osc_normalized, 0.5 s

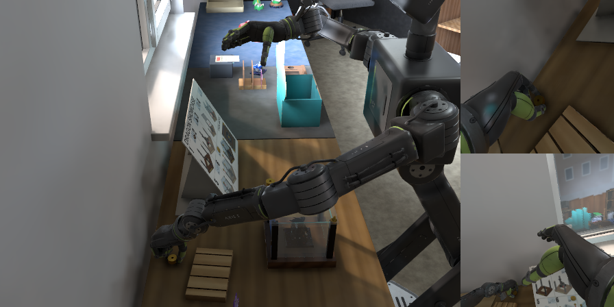R 455 -93 1277, 50 72 -47, 86 -36 35, 96, tips 15 -12 123, 21 106 124, 4 106 125, -13 107 122, -28 104 102. L 660 205 816, 0 -1 -100, -89 46 0, 11, tips 15 -28 124, 15 -63 125, 6 -44 69, -10 -40 61, -21 -39 55. Camera 480 1144 1754, 1 -84 -54, -100 0 -2

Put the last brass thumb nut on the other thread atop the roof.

[0.000, 0.000, 0.000, 0.000, 0.000, 0.000, -1.00, 0.000, 0.000, 0.000, 0.000, 0.000, 0.000, 0.000, 0.000, 0.000, 0.000, 0.000, 0.000, 0.000, 0.000, 0.000, -0.005, -0.004, 0.009, 0.000, 0.000, 0.000, 1.00, 0.000, 0.000, 0.000, 0.000, 0.000, 0.000, 0.001, -0.001, -0.032, 0.001, -0.006, -0.022, -0.008, -0.002, -0.019]
